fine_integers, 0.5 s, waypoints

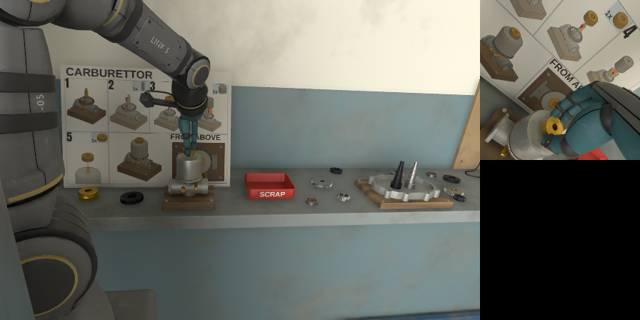R 446 -147 136, -1 0 -100, 99 -12 -1, 20, tips 12 24 104, 20 56 105, 5 56 105. Base. Camera -227 -163 376, 92 -14 -36, -13 -99 6
44625,-14655,13606,-23476,-20743,87,1952,1229,2391,10419,1962,5604,10472,535,5601,10455,0,0,0

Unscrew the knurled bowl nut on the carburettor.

44744,-14660,13731,-7615,-30474,-52,490,1421,3988,9916,1862,4891,10282,491,4890,10186,-11,3,-1
